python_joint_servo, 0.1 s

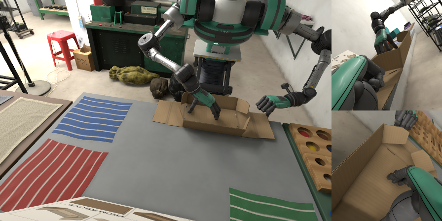R joints 60 34 -59 87 -92 70 127, 499 -53 817, 1 1 -100, -4 100 1, 96, tips 15 -12 123, 21 104 125, 4 105 125, -12 107 121, -28 104 102. L joints 39 75 -63 102 -16 41 68, 432 192 815, 20 -56 -80, -26 76 -59, 18, tips -4 -8 120, 20 -42 64, 5 -40 64, -9 -38 59, -21 -38 54. Torso joints 230. Base. Camera 1157 -123 1357, -75 -12 -65, -19 98 5
right.servo_j([1.047, 0.602, -1.038, 1.527, -1.609, 1.219, 2.212])
right.gripper.move(0.096)
right.move_thumb(0.015, -0.012, 0.123)
right.move_index(0.021, 0.104, 0.125)
right.move_middle(0.004, 0.105, 0.125)
right.move_ring(-0.012, 0.107, 0.121)
right.move_little(-0.028, 0.104, 0.102)
left.servo_j([0.675, 1.311, -1.094, 1.776, -0.272, 0.711, 1.187])
left.gripper.move(0.018)
left.move_thumb(-0.004, -0.008, 0.120)
left.move_index(0.020, -0.042, 0.064)
left.move_middle(0.005, -0.040, 0.064)
left.move_ring(-0.009, -0.038, 0.059)
left.move_little(-0.021, -0.038, 0.054)
torso.move(0.230)
base.move(0.000, 0.000, 0.000)

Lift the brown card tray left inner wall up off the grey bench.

right.servo_j([1.051, 0.594, -1.052, 1.515, -1.624, 1.227, 2.219])
right.move_thumb(0.014, -0.012, 0.123)
right.move_index(0.021, 0.105, 0.124)
right.move_middle(0.004, 0.103, 0.127)
right.move_ring(-0.013, 0.107, 0.121)
left.servo_j([0.707, 1.348, -1.083, 1.827, -0.285, 0.702, 1.248])
left.gripper.move(0.015)
left.move_thumb(-0.003, -0.011, 0.121)
left.move_index(0.020, -0.041, 0.064)
left.move_ring(-0.010, -0.037, 0.059)
left.move_little(-0.021, -0.038, 0.055)
